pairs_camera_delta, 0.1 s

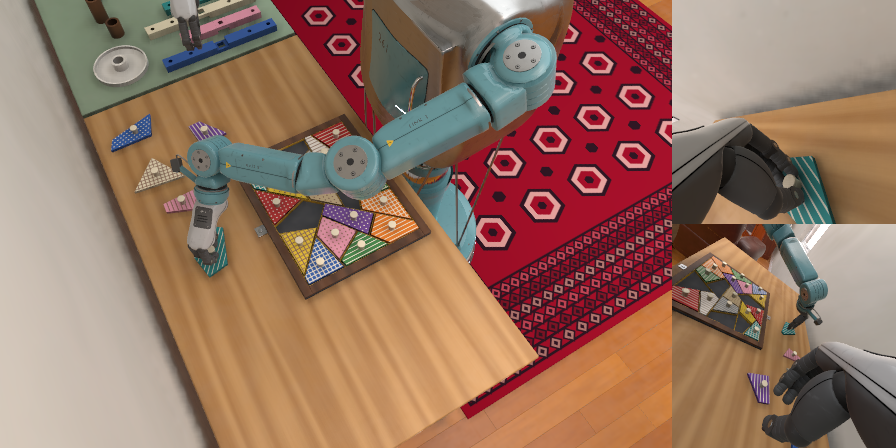R -313 -419 1151, 1 48 88, 7 87 -48, 25, tips 15 27 124, 21 67 125, 4 66 125. L -262 55 1071, 1 48 88, 19 -86 47, 9, tips 15 -31 124, 21 -57 126, 4 -53 125. Base. Camera 986, -1 -48 -88

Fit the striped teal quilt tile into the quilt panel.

R: position x=+0 y=+0 z=+0 grip=+1 thumb thumb_x=+0 thumb_y=+0 thumb_z=+0 index index_x=+0 index_y=+0 index_z=+0 middle middle_x=+0 middle_y=+0 middle_z=+0 | L: position x=+0 y=-9 z=-16 rotation rx=+0.0 ry=+0.3 rz=+0.7 grip=-9 thumb thumb_x=+1 thumb_y=-6 thumb_z=-1 index index_x=-1 index_y=+5 index_z=-2 middle middle_x=+0 middle_y=-1 middle_z=+0 | base forward=+0 left=+0 turn_left=+0.0
